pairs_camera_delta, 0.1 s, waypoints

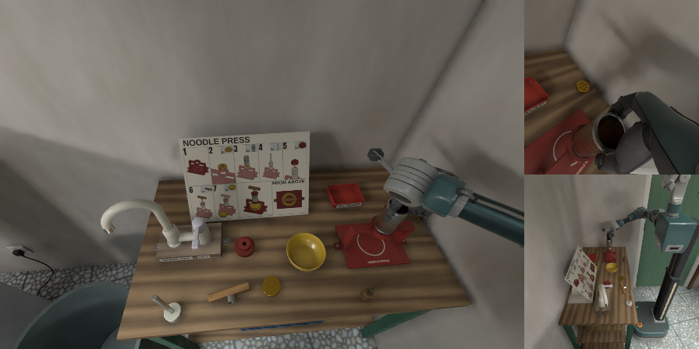R 366 100 630, -1 66 75, 91 -30 28, 55, tips 14 10 124, 24 81 125, 6 78 125, -10 41 56, -22 41 51. Base. Camera 1543, 0 -66 -75

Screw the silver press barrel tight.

position x=+0 y=+1 z=+0 rotation rx=-0.5 ry=-0.6 rz=-0.5 grip=+13 thumb thumb_x=+1 thumb_y=-4 thumb_z=+0 index index_x=+0 index_y=+6 index_z=+0 middle middle_x=+0 middle_y=+9 middle_z=+0 ring ring_x=+0 ring_y=-1 ring_z=+6 little little_x=+1 little_y=-2 little_z=+5 | base forward=+1 left=+1 turn_left=+0.0
